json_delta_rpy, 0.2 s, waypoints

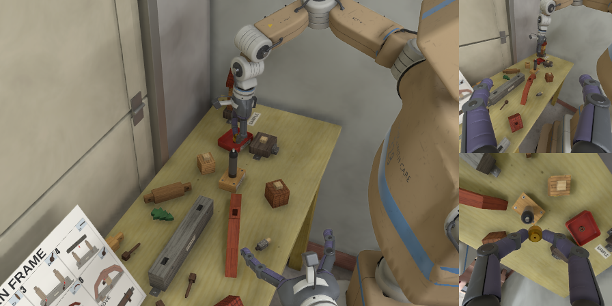R 434 -387 176, 8 -1 -100, 34 -94 4, 17, tips 0 -18 146, 0 16 146. L 312 178 389, 25 -94 -22, -95 -28 12, 126, tips 0 75 146, 0 -74 147. Base. Camera 385 702 1035, 5 -76 -65, -100 -9 3

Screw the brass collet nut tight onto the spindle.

{"right": {"position": {"x": 7.5, "y": 14.2, "z": -5.3}, "rotation": {"roll": 0.8, "pitch": 4.0, "yaw": 7.0}, "grip": 0.02, "thumb": {"thumb_x": 0.0, "thumb_y": 14.3, "thumb_z": -5.6}, "index": {"index_x": 0.0, "index_y": -21.6, "index_z": -9.3}}, "left": {"position": {"x": 0.2, "y": 0.4, "z": -0.5}}}
